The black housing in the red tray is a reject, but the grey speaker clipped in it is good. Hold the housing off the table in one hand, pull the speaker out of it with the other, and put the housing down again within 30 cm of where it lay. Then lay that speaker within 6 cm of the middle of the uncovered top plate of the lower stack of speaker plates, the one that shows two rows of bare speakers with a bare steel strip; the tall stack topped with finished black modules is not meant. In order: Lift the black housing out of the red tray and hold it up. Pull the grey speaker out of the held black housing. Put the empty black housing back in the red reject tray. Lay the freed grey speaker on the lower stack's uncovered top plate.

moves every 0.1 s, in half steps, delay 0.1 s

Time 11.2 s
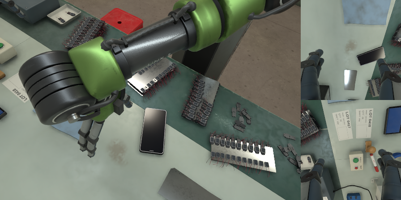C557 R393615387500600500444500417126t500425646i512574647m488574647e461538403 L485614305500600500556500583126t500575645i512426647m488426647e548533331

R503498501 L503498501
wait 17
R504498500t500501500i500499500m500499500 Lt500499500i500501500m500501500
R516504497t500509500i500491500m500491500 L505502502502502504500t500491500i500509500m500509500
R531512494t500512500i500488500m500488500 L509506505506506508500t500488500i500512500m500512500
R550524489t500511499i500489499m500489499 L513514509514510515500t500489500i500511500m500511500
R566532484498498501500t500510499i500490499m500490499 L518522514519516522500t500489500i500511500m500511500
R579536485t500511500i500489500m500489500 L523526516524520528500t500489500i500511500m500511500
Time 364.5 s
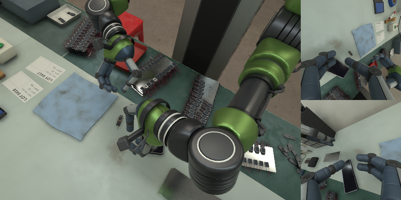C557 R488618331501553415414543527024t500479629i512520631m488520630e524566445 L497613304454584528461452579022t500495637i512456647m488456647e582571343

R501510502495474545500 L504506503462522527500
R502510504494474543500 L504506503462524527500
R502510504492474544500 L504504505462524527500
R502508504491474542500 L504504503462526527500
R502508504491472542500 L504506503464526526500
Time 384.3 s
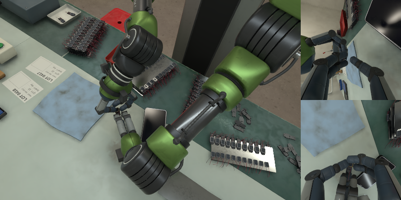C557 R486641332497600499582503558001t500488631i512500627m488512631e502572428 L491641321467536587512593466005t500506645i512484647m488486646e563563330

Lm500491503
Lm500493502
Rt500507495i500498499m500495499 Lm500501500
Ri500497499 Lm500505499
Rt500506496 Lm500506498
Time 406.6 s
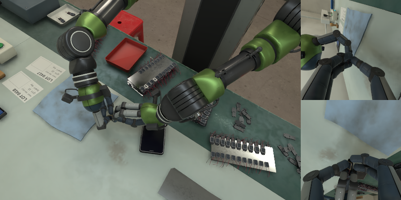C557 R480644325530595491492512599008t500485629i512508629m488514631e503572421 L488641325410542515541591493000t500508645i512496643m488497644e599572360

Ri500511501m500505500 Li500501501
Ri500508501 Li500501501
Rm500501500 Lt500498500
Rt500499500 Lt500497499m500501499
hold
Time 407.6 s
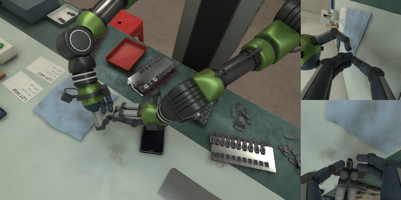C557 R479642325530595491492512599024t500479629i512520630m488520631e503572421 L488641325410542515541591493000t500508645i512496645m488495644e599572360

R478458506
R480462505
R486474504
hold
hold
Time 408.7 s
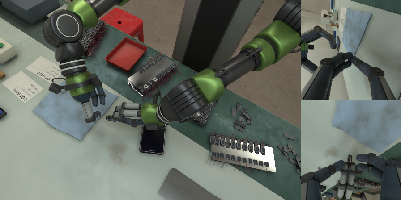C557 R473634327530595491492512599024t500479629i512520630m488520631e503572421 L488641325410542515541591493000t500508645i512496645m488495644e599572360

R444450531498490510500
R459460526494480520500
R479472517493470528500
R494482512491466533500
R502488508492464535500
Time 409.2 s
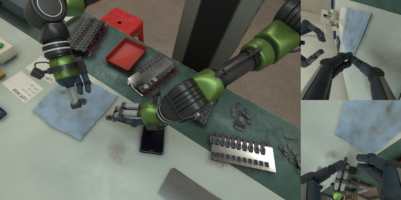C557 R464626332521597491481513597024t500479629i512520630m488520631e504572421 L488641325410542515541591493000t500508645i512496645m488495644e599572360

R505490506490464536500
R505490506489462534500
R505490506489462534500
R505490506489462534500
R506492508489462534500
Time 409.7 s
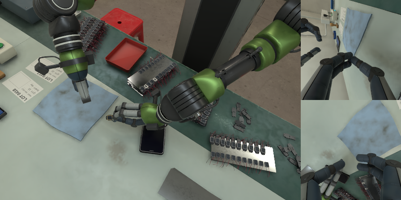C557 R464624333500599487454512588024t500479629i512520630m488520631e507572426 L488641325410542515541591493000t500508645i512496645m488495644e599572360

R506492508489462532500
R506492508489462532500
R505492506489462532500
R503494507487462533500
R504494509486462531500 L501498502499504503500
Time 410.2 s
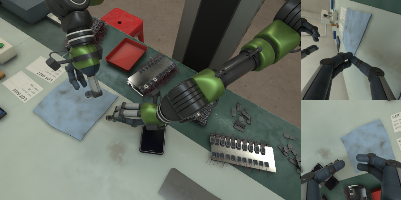C557 R465623334483596477431505572024t500479629i512520630m488520631e511571432 L488641325410542515541591493000t500508645i512496645m488495644e599572360

R504494509486462531500 L502498499496508506500
R504496509488460530500 L502496499496512511500
R503496507486460531500 L501496497495516513500
R504496509486460531500 L501496497494518516500
R504496509485462529500 L501496497494518516500
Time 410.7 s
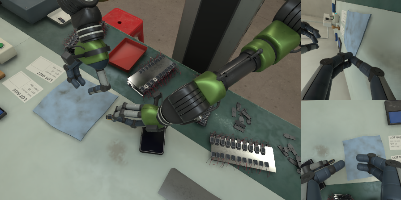C557 R465622335472588462414495551024t500479629i512520630m488520631e514570437 L488640324410538520536593489000t500508645i512496645m488495644e598572360

R504498509485462529500 L501496497493518517500
R504498509485460529500 L501496497493518517500
R502500510485460529500 L501496497493518517500
R502500510485460529500 L500496496494518516500
R502500508484460527500 L500496496493518514500
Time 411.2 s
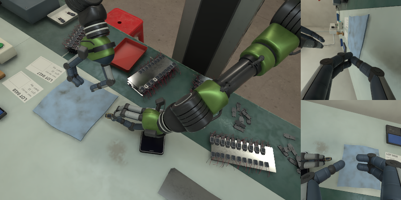C557 R465621336468577445406481528024t500479629i512520630m488520631e519568441 L487639324409528530523595481000t500508645i512496645m488495644e596572359

R502502508484460527500 L498496496493520514500
R502502508484460527500 L499496498493520514500
R502502508482460528500 L499496498494520516500
R502502508482460528500 L501496497494518516500
R502504508482460528500 L500494496493518517500
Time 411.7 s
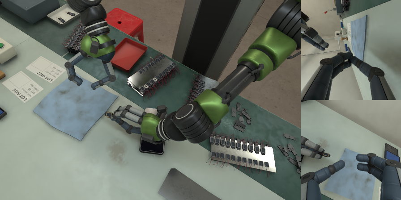C557 R465621337472564428407465505024t500479629i512520630m488520631e523567441 L487639323411521541511596474000t500508645i512496645m488495644e593572356

R502504508482462526500 L500494496493518517500
R502504508482462526500 L501496497493518517500
R502506508483462526500 L500496496494518516500
R501504506487472519500 L499496498493518514500
R500502504493482512500 L499496498496514511500
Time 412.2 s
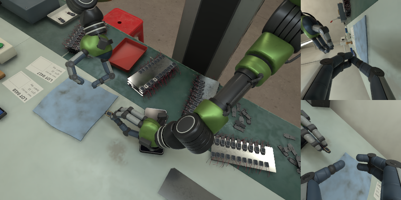C557 R466622338482550415416448487024t500479629i512520630m488520631e525567438 L487638323415513551497595470000t500508645i512496645m488495644e589572352

L500498500496508506500
hold
hold
L503498501
hold
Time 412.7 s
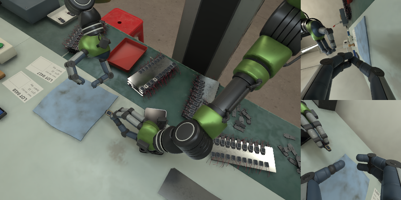C557 R465622338485547413418445484024t500479629i512520630m488520631e525568437 L487637323417511555492594468000t500508645i512496645m488495644e588572351

hold
R499500498496496502500 L500498500499504503500
R495502494495492504500 L500498500498506505500
R490504489492484511500 L499496498496512511500
R485506483489478514500 L499494498494516516500
R482508480486472518500 L498494496493520517500
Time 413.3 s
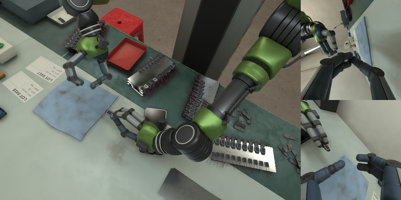C557 R464623337489544411422441480024t500479629i512520630m488520631e523568435 L487637322420508559486593467000t500508645i512496645m488495644e586572349

R478510477483468521500 L499494498493520519500
R480510476483464524500 L498492496493522519500
R481510478481462525500 L499492498493522519500
R482510480481462525500 L498492496493522519500
R483510484480462523500 L499492498493520517500
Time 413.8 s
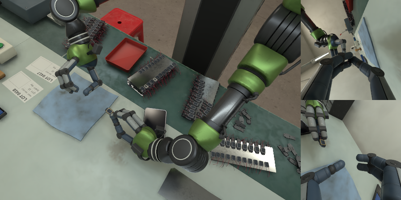C557 R461625332506532405438427472024t500479629i512520630m488520631e515571428 L487636322428502570469589466000t500508645i512496645m488495644e580570342

R486510489480462523500 L501494497493518514500
R489510492478464524500 L501494497494514512500
R494510496478464524500
R496510502478464524500
R499510507478464524500 L501498502499502503500
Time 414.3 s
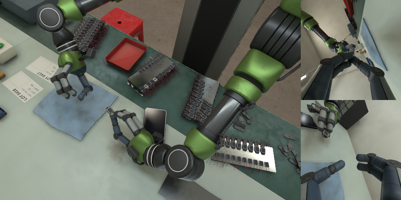C557 R459627330525520405458414471024t500479629i512520630m488520631e506572421 L487635321435499576460585466000t500508645i512496645m488495644e576569337

R502510510477462522500
R507510514477462522500
R509510518477464522500
R513510523475464523500
R516510525475464523500
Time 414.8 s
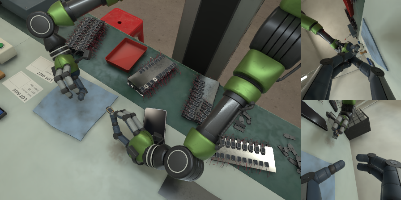C557 R460629333546511412478405477024t500479629i512520630m488520631e500572417 L487635322435499576459585467000t500508645i512496645m488495644e576569337

R518508529475464523500
R520508533475464523500
R521508534475464521500
R524510531475466521500
R534514515479474517500
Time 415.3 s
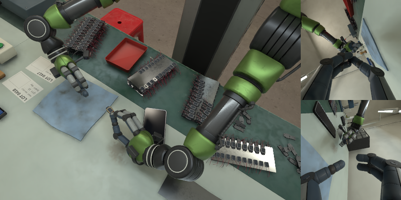C557 R464631339565504425496400491024t500479629i512520630m488520631e496572415 L487635322435499576459585467000t500508645i512496645m488495644e576569337

R541518494485482511500
R545518479492490506500
R538516473497494504500
R526510481
R515504489
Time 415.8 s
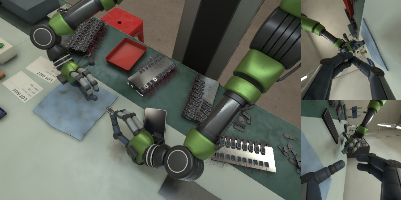C557 R471634336572503430502400498024t500479629i512520630m488520631e496572415 L487635322435499576459585467000t500508645i512496645m488495644e576569337

hold
hold
hold
Rt500503505i500494502m500494502
Rt500506504
Rt500506504i500494502m500494502
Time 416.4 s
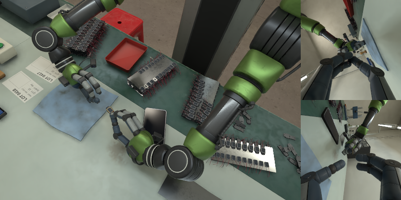C557 R472634336572503430502400498018t500481633i512516632m488516632e496572415 L487635322435499576459585467000t500508645i512496645m488495644e576569337

Rt500506504i500494502m500494502
Rt500506504i500494502m500494502
Rt500507504i500494502m500494502
Rt500503504i500494501m500494501
Rt500498505i500494502m500494502
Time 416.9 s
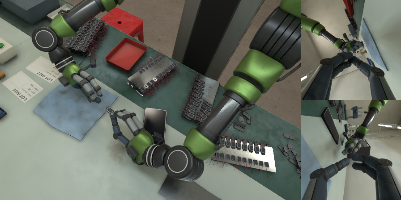C557 R472634336572503430502400498001t500490639i512508635m488508635e496572415 L487635322435499576459585467000t500508645i512496645m488495644e576569337

Rt500495505i500497502m500497502
Rt500494505i500500503m500499503
Ri500502503m500502503
Ri500503504m500503504
Ri500503503m500503503
Ri500503503m500503503
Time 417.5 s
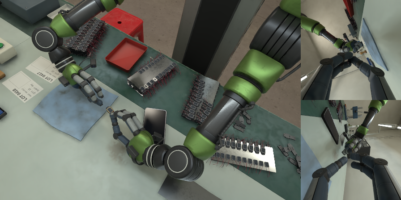C557 R472634336572503430502400498008t500483646i512508641m488509642e496572415 L487635322435499576459585467000t500508645i512496645m488495644e576569337

Ri500505504m500506504
Ri500507504m500508504
Ri500507504m500507504
Ri500505502m500505502
Rm500502501
hold
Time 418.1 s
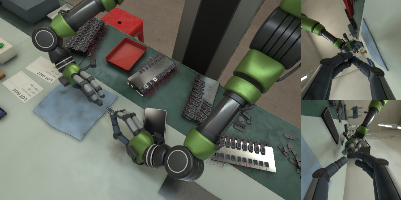C557 R472634336572503430502400498017t500483646i512517646m488518647e496572415 L487635322435499576459585467000t500508645i512496645m488495644e576569337

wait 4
R508498494
R514496487
R521496479
R525496477
R526498476
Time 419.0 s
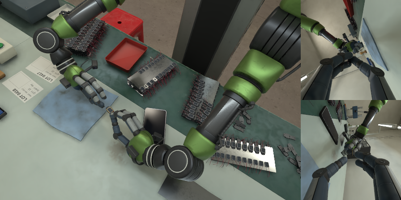C557 R474634333572503430502400498017t500483646i512517646m488518647e497572415 L487635322435499576459585467000t500508645i512496645m488495644e576569337

R524500480
R517500485
hold
hold
hold
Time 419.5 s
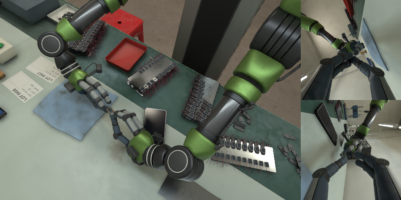C557 R478634330572503430502400498017t500483646i512517646m488518647e497572415 L487635322435499576459585467000t500508645i512496645m488495644e576569337

hold
R505498497
R508498494
R511500490
R513500490
R513500490
R514500491
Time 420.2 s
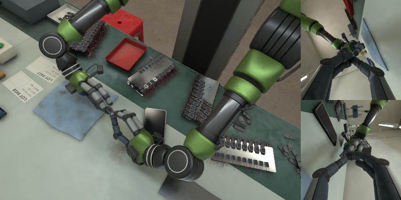C557 R479634329572503430502400498017t500483646i512517646m488518647e498572415 L487635322435499576459585467000t500508645i512496645m488495644e576569337

hold
hold
R502498499
hold
hold
hold
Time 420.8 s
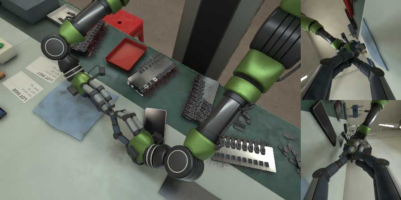C557 R480634327572503430502400498017t500483646i512517646m488518647e498572415 L487635322435499576459585467000t500508645i512496645m488495644e576569337

Rt500505501i500496501m500496501
Rm500496500
Rt500506500i500496500m500495500
Rt500505499i500494499m500494499
Rt500503499i500494499m500494499
Ri500494499m500494499
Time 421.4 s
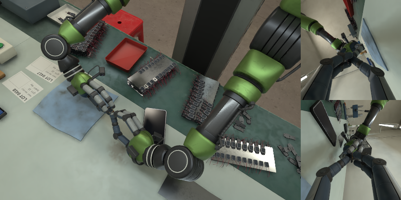C557 R480634327572503430502400498004t500490646i512512647m488511647e498572415 L487635322435499576459585467000t500508645i512496645m488495644e576569337

Ri500495499m500496499
Ri500493498
Rt500501500i500493497m500498499
Rt500502499i500492496m500497498
Rt500504499i500493497m500496498
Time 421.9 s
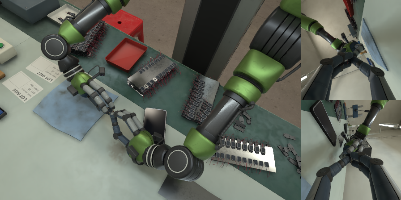C557 R480634327572503430502400498000t500489646i512506646m488507646e498572415 L487635322435499576459585467000t500508645i512496645m488495644e576569337

Rt500505498m500496498
Rt500506498
hold
Rt500496499i500504500m500505500
Rt500496499m500504500
